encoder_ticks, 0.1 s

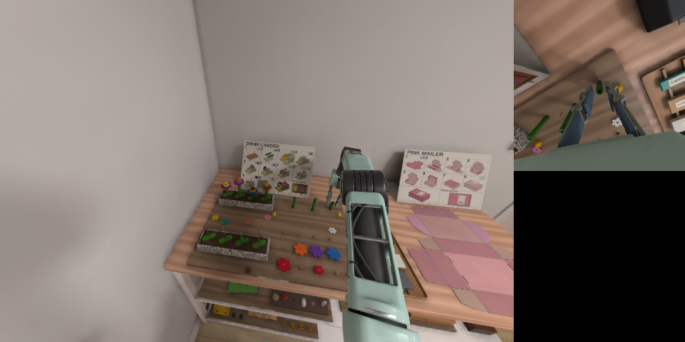R joints 2 69 -14 42 15 70 -2, 713 -80 73, 0 0 -100, -18 -98 0, 28. Torso joints 386. Base. Camera 5 156 719, 79 19 -58, 24 -97 0
2068,2832,1884,2527,2213,2846,2029,28,386,0,0,2048

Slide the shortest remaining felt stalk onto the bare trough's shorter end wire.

2068,2831,1885,2527,2212,2846,2023,10,386,0,0,2048
